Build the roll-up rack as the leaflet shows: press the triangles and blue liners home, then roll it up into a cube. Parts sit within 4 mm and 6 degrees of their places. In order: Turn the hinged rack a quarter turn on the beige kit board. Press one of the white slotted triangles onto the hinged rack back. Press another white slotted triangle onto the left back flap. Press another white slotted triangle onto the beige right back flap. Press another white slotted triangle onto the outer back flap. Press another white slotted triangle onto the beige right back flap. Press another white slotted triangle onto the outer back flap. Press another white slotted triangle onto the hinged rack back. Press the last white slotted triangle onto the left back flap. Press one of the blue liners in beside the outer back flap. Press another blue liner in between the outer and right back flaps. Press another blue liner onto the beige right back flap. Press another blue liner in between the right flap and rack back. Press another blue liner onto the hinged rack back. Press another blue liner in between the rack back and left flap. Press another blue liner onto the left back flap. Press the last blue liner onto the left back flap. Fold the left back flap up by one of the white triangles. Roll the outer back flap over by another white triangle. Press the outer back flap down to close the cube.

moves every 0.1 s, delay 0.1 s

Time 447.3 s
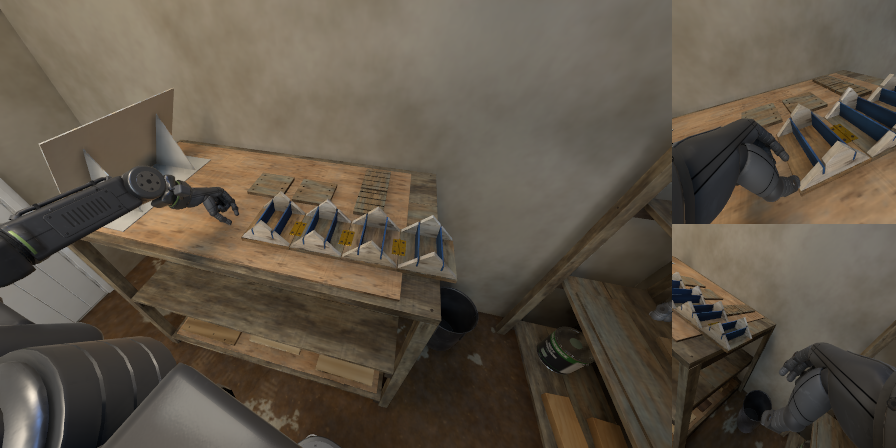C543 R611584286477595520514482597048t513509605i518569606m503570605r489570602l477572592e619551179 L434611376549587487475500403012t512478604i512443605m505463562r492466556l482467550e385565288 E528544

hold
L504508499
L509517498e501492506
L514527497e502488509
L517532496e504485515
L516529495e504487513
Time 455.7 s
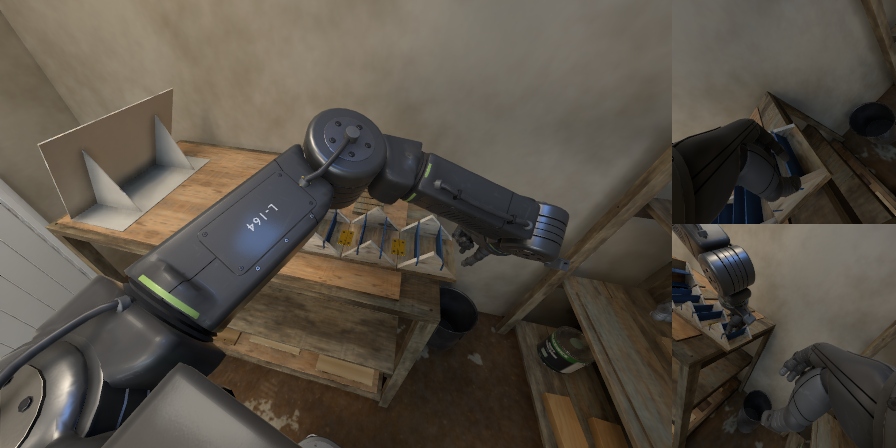C543 R611584285477595521514482597048t513509605i518569606m503570605r489570602l477572592e618551179 L571609340480598505475500403012t513478604i512443606m505463562r492466555l482467550e501541322 E528544

hold
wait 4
L497499500
hold
hold
hold
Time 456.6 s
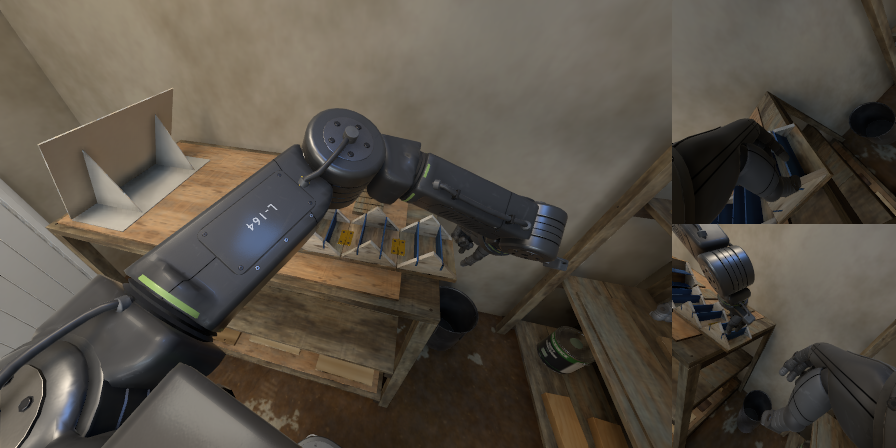C543 R611584285477595521514482597048t513509605i518569606m503570605r489570602l477572592e618551179 L570609341480598505475500403012t513478604i512443606m505463562r492466555l482467550e501541322 E528544

hold
L496509500
L493519501e498517505
L491530502e496526507
L490535503
L491534502
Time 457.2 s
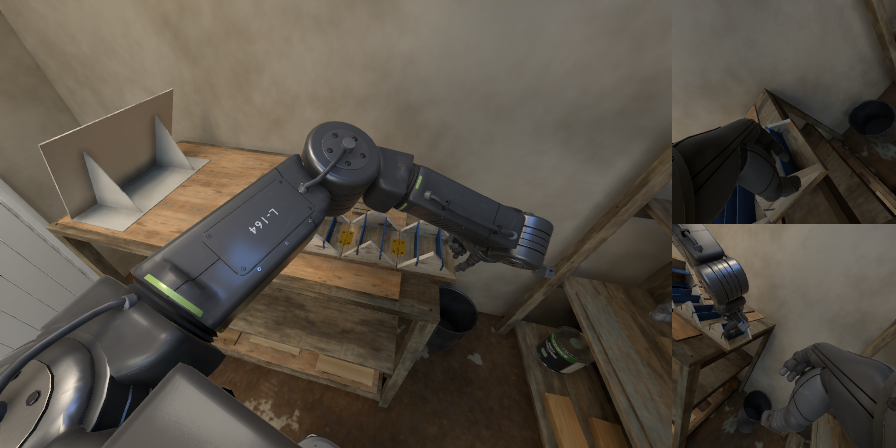C543 R611584286477595521514482597048t513509605i518569606m503570605r489570602l477572592e618551179 L569616341480598505475500403012t513478604i512443606m505463562r492466555l482467550e500545323 E528544

L492528501
L495517500500499500500
hold
hold
Lt500498500i500504500
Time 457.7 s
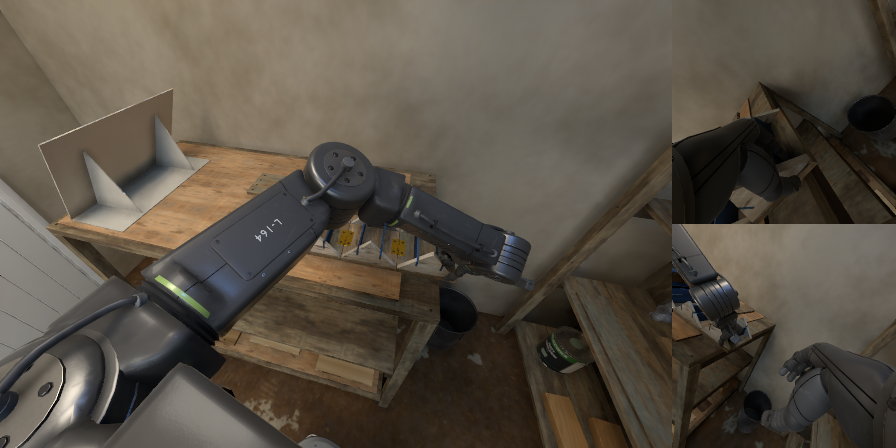C543 R611584285477595521514482597048t513509605i518569606m503570605r489570602l477572592e618551179 L567625342479598505476500403012t513478604i512443606m505463562r492466555l482467550e499552324 E528544

Lt500496500i501506500
Li501506500
Lt500496501i501506500
Li501506500
Lt500496500i501506500
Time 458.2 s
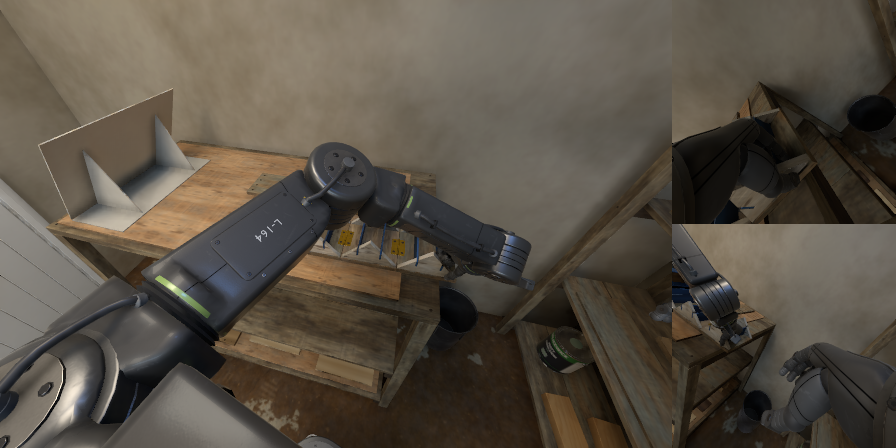C543 R611584285477595521514482597048t513509605i518569606m503570605r489570602l477572592e618551179 L567625342479598505476500403005t513474605i514450606m505463563r492466555l482467550e499552324 E528544

Lt500494500i500501500
Lt500494499
Lt501489496i502514495m500500499r500500499
Lt502479491i504525489m500500497r500500498l500500498
L498498500t503472486i506533482r500500497l501500498
L497491500499500498500i506531482m500500497l501500498e497489501
